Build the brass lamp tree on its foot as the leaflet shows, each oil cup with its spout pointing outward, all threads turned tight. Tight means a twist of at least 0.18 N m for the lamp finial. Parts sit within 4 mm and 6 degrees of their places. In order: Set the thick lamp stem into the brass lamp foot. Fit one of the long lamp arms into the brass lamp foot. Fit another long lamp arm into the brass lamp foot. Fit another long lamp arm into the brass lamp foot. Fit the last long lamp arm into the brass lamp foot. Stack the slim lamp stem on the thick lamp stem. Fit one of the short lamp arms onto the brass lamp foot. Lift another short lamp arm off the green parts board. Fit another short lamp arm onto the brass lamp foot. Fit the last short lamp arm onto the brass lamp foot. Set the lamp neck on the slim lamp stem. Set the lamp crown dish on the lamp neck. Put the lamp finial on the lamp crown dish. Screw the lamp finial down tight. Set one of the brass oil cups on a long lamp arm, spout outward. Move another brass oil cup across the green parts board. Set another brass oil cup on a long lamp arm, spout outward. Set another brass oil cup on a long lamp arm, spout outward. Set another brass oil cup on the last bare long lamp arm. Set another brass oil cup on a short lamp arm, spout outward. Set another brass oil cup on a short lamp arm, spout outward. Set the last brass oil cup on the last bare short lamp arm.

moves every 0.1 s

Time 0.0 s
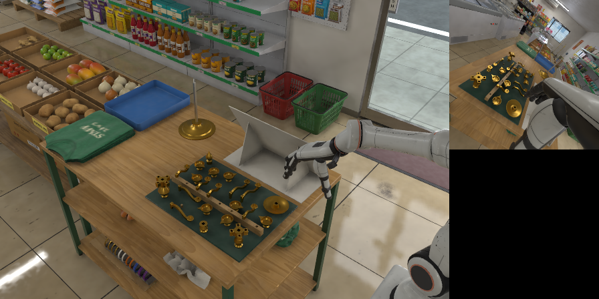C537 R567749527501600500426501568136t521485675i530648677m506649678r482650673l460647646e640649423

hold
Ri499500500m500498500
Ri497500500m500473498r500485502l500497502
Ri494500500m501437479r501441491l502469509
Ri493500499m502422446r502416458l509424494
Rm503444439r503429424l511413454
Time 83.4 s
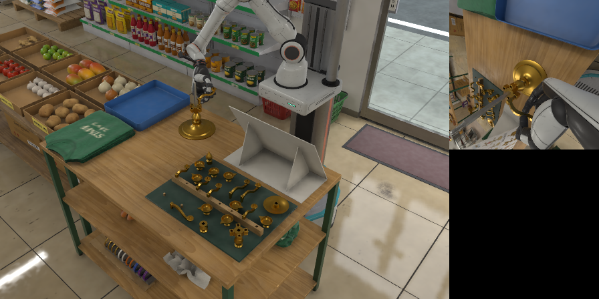C537 R478765705548500412473595485000t525554653i526579656m509564589r485561580l469559572e522653751

R501502500
R501502500
R501502500
R501502500
hold
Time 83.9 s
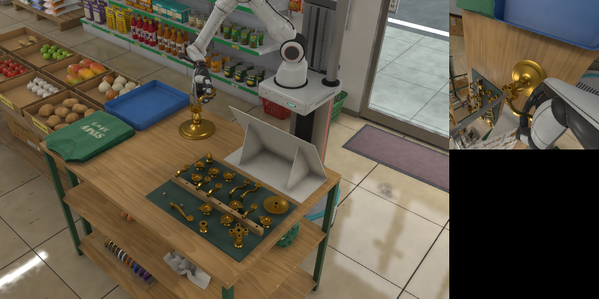C537 R478767705548499412473595485000t525554653i526579656m509564589r485561580l469559572e521653752

hold
hold
R501500499501500499500
R501501499502499498500
R501503499502499497500
R500503499
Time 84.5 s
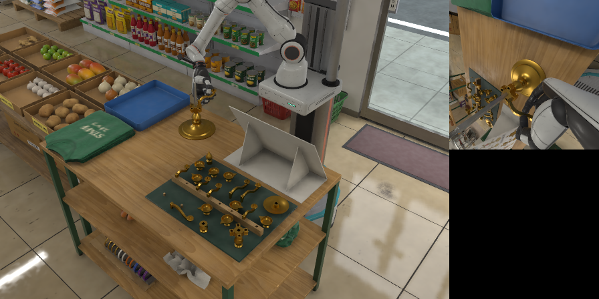C537 R478768704548500413476596487000t525554653i526579656m509564589r485561580l469559572e520654751

R500503499501500499500
R500503499502500499500
R501504499501500500500
R502504500498500503500
R502503500497500503500
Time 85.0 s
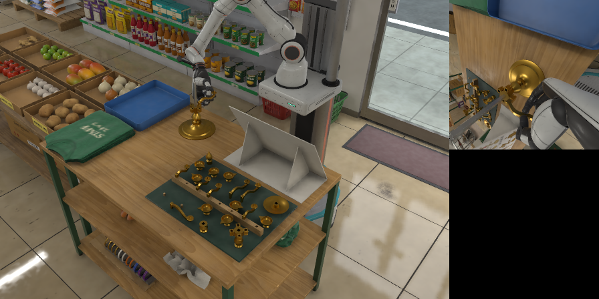C537 R478770705549500413476596487000t524554653i526579656m509564589r485561580l469559572e519655751

R501501500
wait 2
Rt502506498i501494497
Rt501502499i501498499
Rt500499500i500501500
R501500499499500500500t500499500i500501500
Rt500498500i499502500
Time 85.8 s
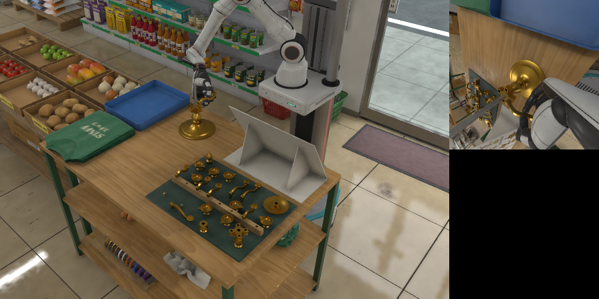C537 R478770705549499413475596485000t524552654i526580656m509564589r485561580l469559572e518656752

Rt500498500i499502500
Rt500494501i499506500m500499502r500499502l500499502
Rt500494501i499506500m500499508r500500505
Rt500496501m500497510r500498505l501497507
Rm500498510r500498509l501499504
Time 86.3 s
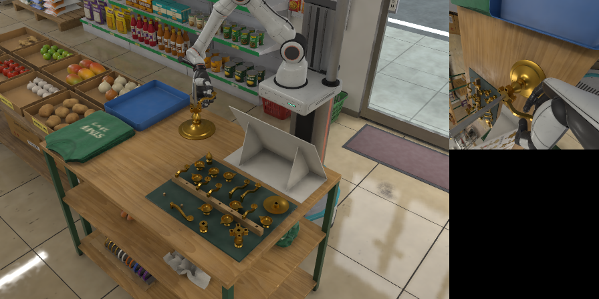C537 R478770704549499413475596485007t524546655i525587656m509562596r486560584l469557575e518656752

R500499501m500500503l502497505
R495499508m500500503r500499506l501498504
R491500515m499500503l501498504
R490500517m499500503r500500503
R491499513500500501500m500501503r500499502l501501502
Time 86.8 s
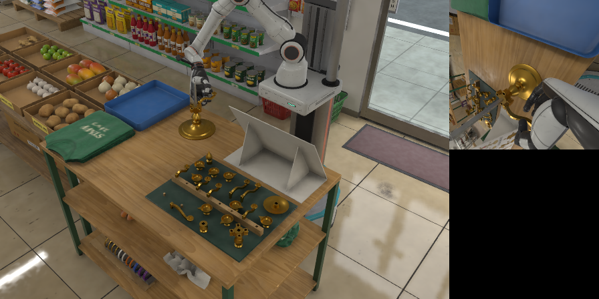C537 R475770710548499413475596485007t524546655i525588656m509561603r486558592l470554582e517658755

R495499507
Rm500501502l500501502
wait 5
R501500499
hold
hold
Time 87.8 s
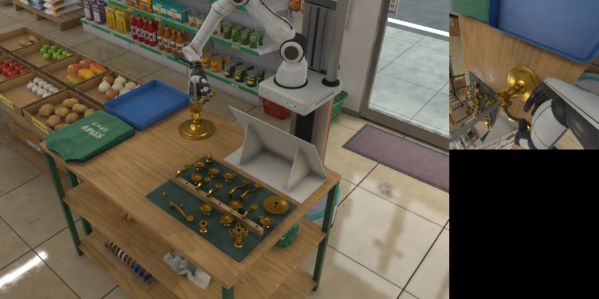C537 R473770711548499413474595485008t524546655i525588656m509562605r486557594l469555585e516659755

hold
Rt501499502i500502503m500500502
Rt501490510i498514514m499498514
Rt499468521i499534521m498516546
Rt498451519i503550516m496557566
Rt498455510i509542506m500577556
Rt499471500i505523499m501561525
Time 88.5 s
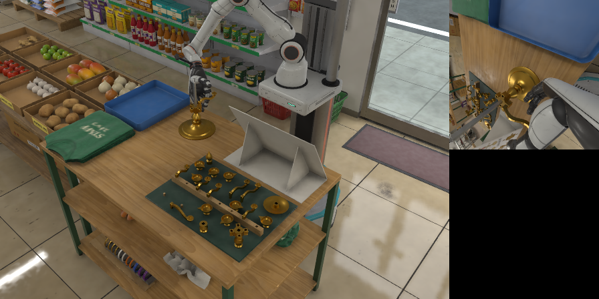C537 R473770711548499413474595485106t523498677i527640679m506611674r486557594l469555585e516659755

Rt499488498i506506499m503531503
Rt499494498i504503499m502517499
hold
Rt500498500
Rt500499500i500501500m500502500
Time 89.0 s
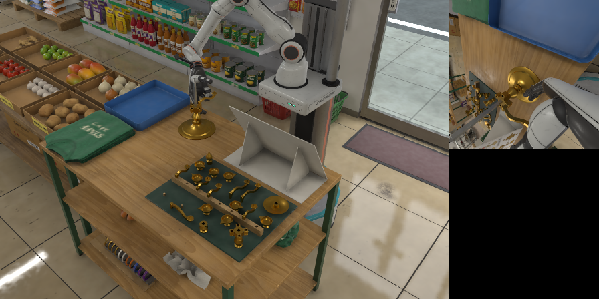C537 R473770711548499413474595485136t521485675i534648677m509648678r486557594l469555585e516659755

hold
hold
hold
hold
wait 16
R493493497501499500500
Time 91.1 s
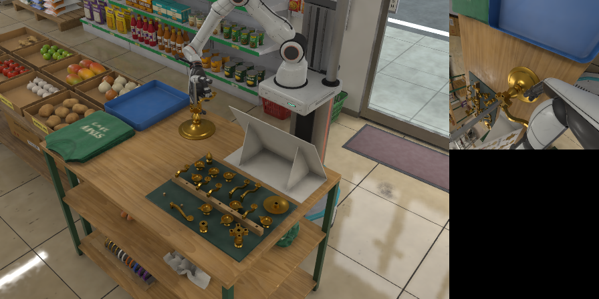C537 R473770711549499413474595485136t521484675i534649677m509649678r486557594l469555585e516659755

R483487493501498501500t500508502i500497501m500498500
R468485487503496505500t500514502i500492501m500492500
R456485482505493508500t500516501i500489501m500488500
R448484478508488514500t500512500i500489500m500488500
R444482476511484519500t500510500i500489500m500488500
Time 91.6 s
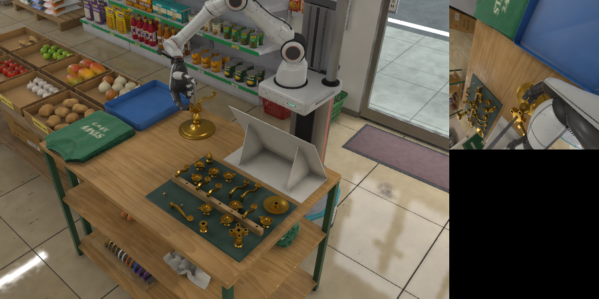C537 R451763704560517422461591490112t522502677i534635678m509636678r486557594l469555585e512661748

R445481475513481523500t500511500i500489500m500488500
R448482475514480524500t500514500i500489500m500488500
R454483476512482523500t500511500i500489500m500488500
R459485476511484522500t500510500i500489500m500488500
R463485474510484522500t500509500i500489500m500488500
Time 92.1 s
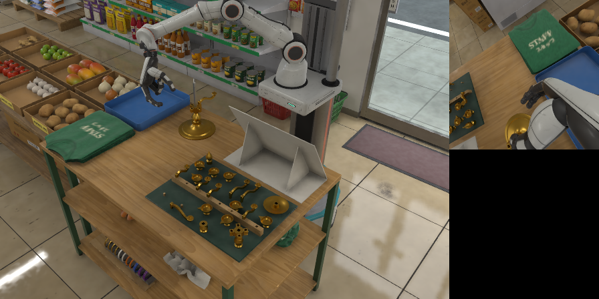C537 R424757693567559455430571489076t522519677i534617678m509616678r486557594l469555585e506668734

R466486471509484522500t500508500i500489500m500488500
R472488470508485520500t500508500i500488500m500488500
R476488468508486520500t500509500i500488500m500488500
R481488466508486520500t500509500i500487500m500488500
R485489464507486519500t500510500i500487500m500489500
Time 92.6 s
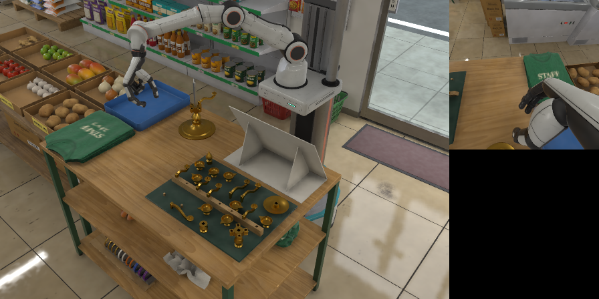C537 R409752677550585485414545475043t522533677i534598678m509597678r486557594l469555585e506671721

R489490461507486519500t500510500i500494500m500494500
R493491457507485521500t500504500i500495500m500496500
R498491455507484522500t500504500
R503492454507484522500t500503499i500496499m500497499r500500499l501500499
R506493454507484523500t500502500i500500499m500499500r500501500l501500500
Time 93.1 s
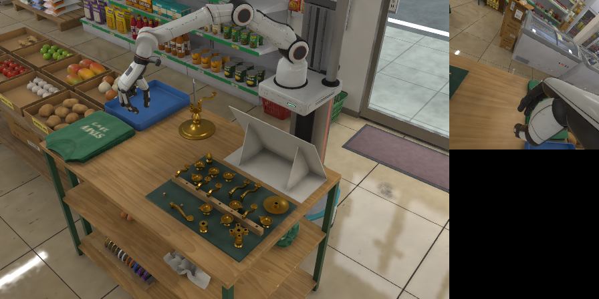C537 R404748654515598508414517453028t522542677i534590678m509591678r486557594l470555584e514664709

R509495455506484522500
R513496455506484522500m500501500
R516497452506483523500i500500501
R520497448505484521500
R522497445504487518500
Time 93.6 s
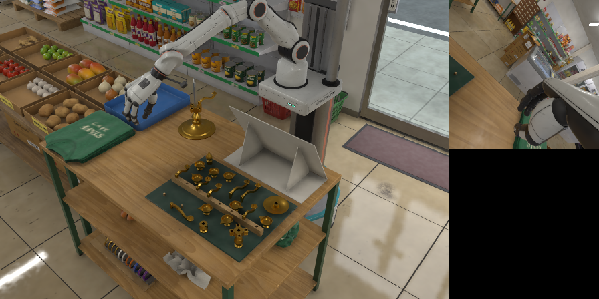C537 R409746627472594518430493429029t522541677i534591678m509592678r486557594l470555585e527655700

R522498443502491513500
R521500441501494507500
R519502446501497503500
R517503451
R514506457
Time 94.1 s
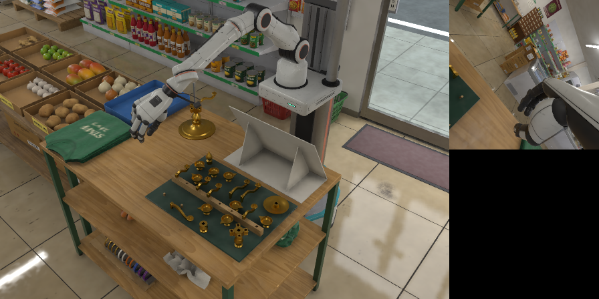C537 R418747597462591518436489424029t522541677i534591678m509592678r486557594l470555585e531662687

R513509460
R512513463
R511516466
R509520472
R508522477
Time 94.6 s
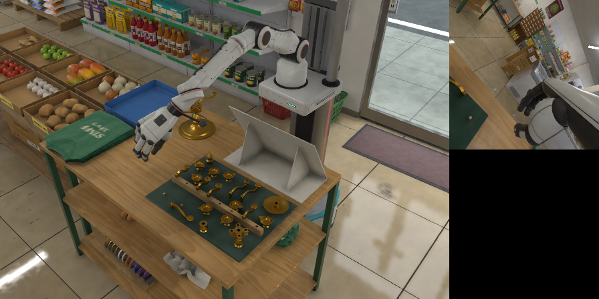C537 R423756578462591518436489424029t522541677i534591678m509592678r486557594l470555585e530676675

R507526482
R504529487
R502532492
R502533495
R501529498
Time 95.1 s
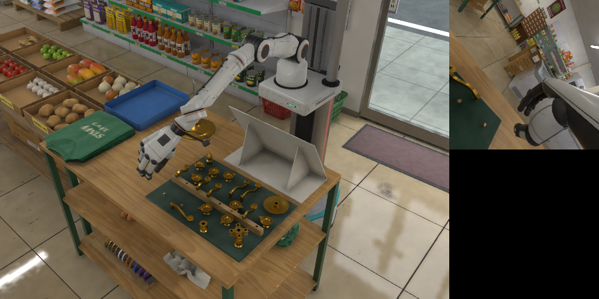C537 R425773572462591518436488424029t522541677i534591678m509592678r486557594l470555585e529688669

R500522500
R500511501
hold
hold
hold
hold
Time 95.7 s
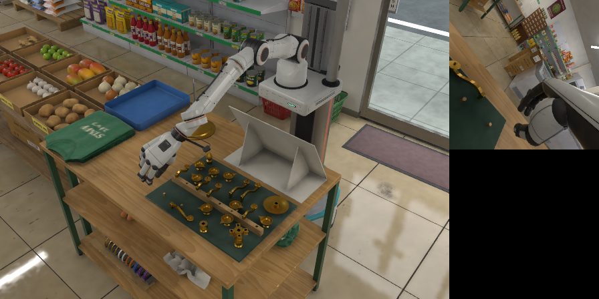C537 R425778572462591518436488424029t522541677i534591678m509592678r486557594l470555585e528691668

R500499503
hold
hold
R500499502
hold
hold
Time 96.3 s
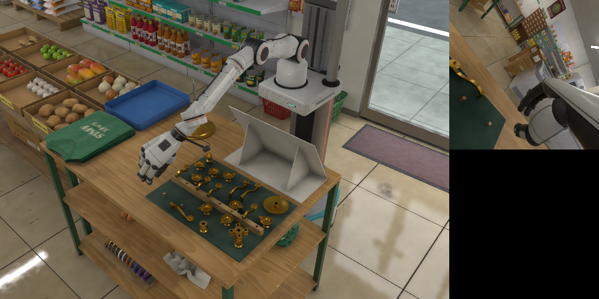C537 R425778572462591518436488424029t522541677i534591678m509592678r486557594l470555585e528690668

B500504500
B499514500
B499529500
B498542500
B498552499
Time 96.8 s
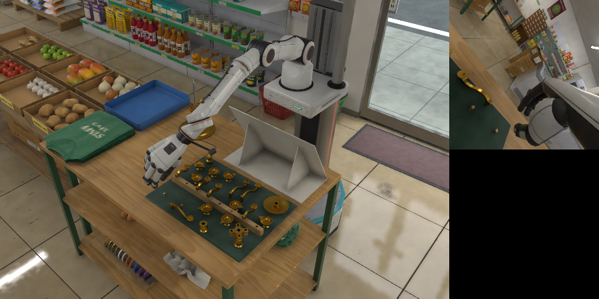C537 R433778565462591517436488424029t522541677i534591678m509592678r486557594l470555585e536690661

B497556499
B497556500
B498551500
B499543500
B499530500
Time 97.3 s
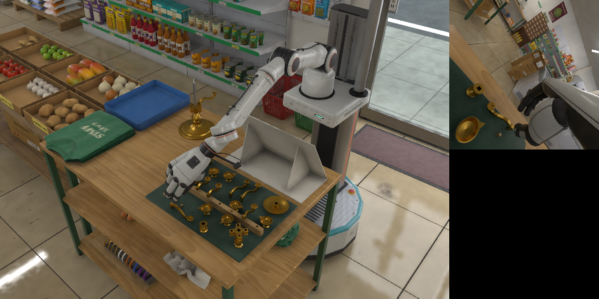C537 R454777546462591518436488424029t522541677i534591678m509592678r486557594l470555585e557690642

B499515500
hold
hold
hold
hold
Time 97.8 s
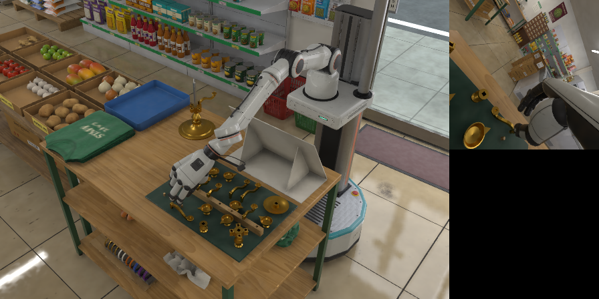C537 R456778544462591518436488424029t522541677i534591678m509592678r486557594l470555585e560690639

hold
hold
R504500499
R507501497
R506503498
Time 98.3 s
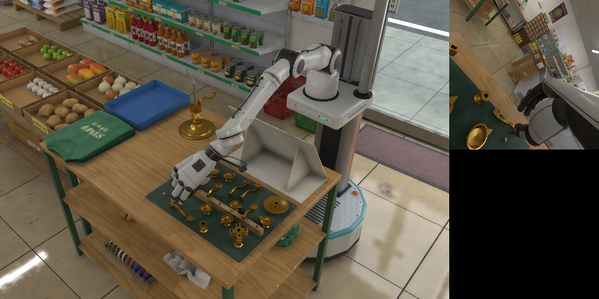C537 R458778542462591517436488424029t522541677i534591678m509592678r486557594l470555585e561690639

R502506500
R499508502499499500500
R497508503
R497504503
hold
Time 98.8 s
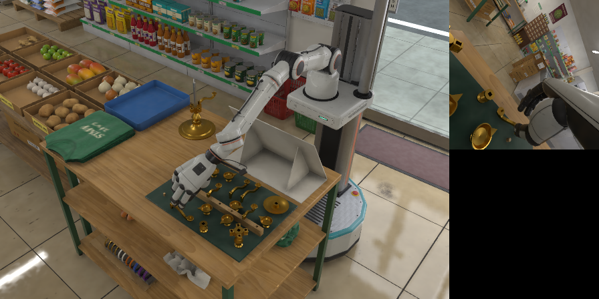C537 R458782543462591517437487424029t522541677i534591678m509592678r486557594l470555585e560692639

hold
hold
R501499501
hold
hold
R501499501
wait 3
R496507504t500505499i500495499m500495500
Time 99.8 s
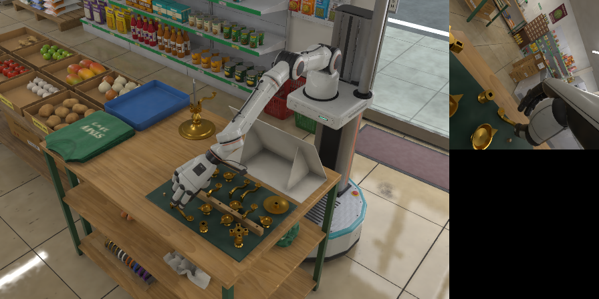C537 R458782542462591517437487424029t522541677i534591678m509592678r486557594l470555585e560692638

R492516505
R490523506t500501500i500499500m500499500
R490522505500500501500t500506499i500498500m500499499r500500499l500500499
R492517505t499500500i500499500m500499500r500499500l500501500
R495511504t500503499r500500499l500500499
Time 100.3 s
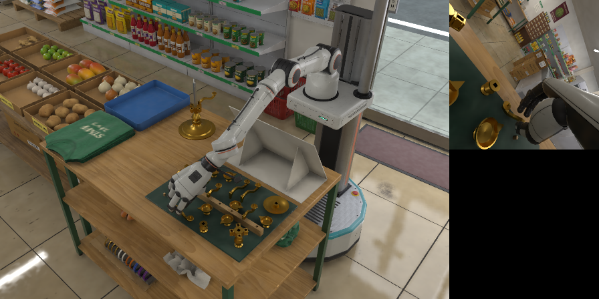C537 R453793545461591517437488424018t522548676i534587678m509587677r486557594l470556584e557701638

R497505503t501509498i499495499m500494499r500500497l500500498
R499502502500500500500t500503500i500496500m500497500r500501500l500500501
Rm500496500r500500501
Rt499498502i501497501m500497501
Rt499501501i500496500m500496500l501500500
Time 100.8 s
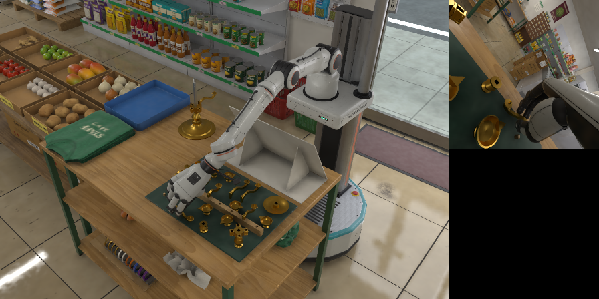C537 R452795545461591517437488424010t522550676i534582678m509582678r486557594l469556585e557702638

Rt500503500i500495500m500496500
Rt500505500i500494500m500495500
Rt500501500i499500500
Rt500503499i499498499m500499499
Rt501513495i498494497m500496497r500500497l500500498
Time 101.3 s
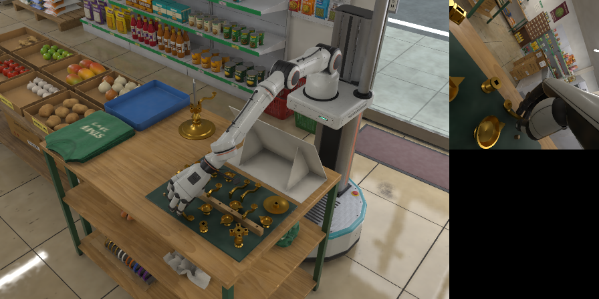C537 R453794545461591517437487424005t521551677i533579678m509577678r486557594l470556585e557702638

Rt502523492i498489496m499492495r500500496l500500496
Rt503526490i498487495m499489494r500500496l501500496
R501497501t503524491r500500496l501501496
R501489501i497487495r500500496l501501496
R500480502r500501496
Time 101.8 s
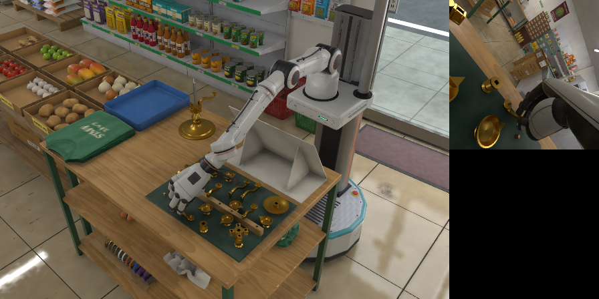C537 R453793545461591517437488424002t521554676i534577678m509577677r486557587l470557579e557701638

R500471506500501500500r500501496l500501497
R500468512500502500500r500501496l500501497
R499471520500504499500
R499477529500506499500r499501497l500501497
R498484538500509499500
